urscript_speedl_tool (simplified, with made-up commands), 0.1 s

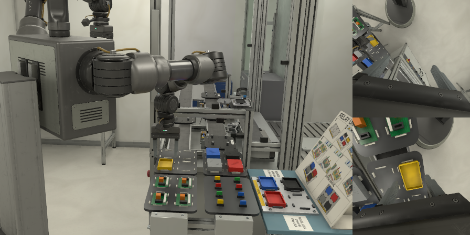R -32 529 1389, 0 100 0, -100 0 5, 69. L -311 161 1585, 0 100 0, -68 0 74, 110. Base. Camera 598, 1 26 97, 100 -2 0

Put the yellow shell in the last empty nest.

right: speedl(in_tool([-0.001, 0.000, 0.028, 0.00, 0.00, 0.00]), a=5)
right: rq_move(95)
left: speedl(in_tool([0.000, 0.000, 0.000, 0.00, 0.00, 0.00]), a=5)
left: rq_move(0)
set_base([0.000, 0.000, 0.00])
